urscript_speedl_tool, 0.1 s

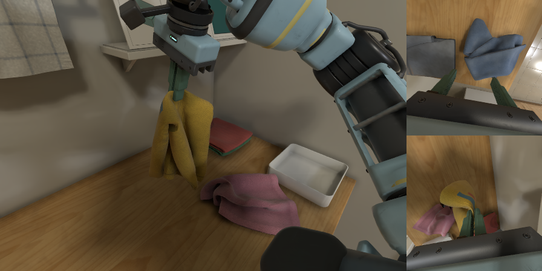R -54 130 369, -24 94 24, -66 -34 66, 5. L -509 221 -218, 0 100 2, 71 1 -71, 78. Base. Head -45 32. Camera 425, 0 53 85, 100 0 0

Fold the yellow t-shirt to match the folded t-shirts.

speedl(in_tool([0.116, -0.109, -0.020, 0.32, 0.01, -0.04]), a=5) # right
rq_move(242) # right
speedl(in_tool([0.000, 0.000, 0.000, 0.00, 0.00, 0.00]), a=5) # left
rq_move(73) # left
set_base([0.000, 0.000, 0.00])
set_head([0.00, 0.00])
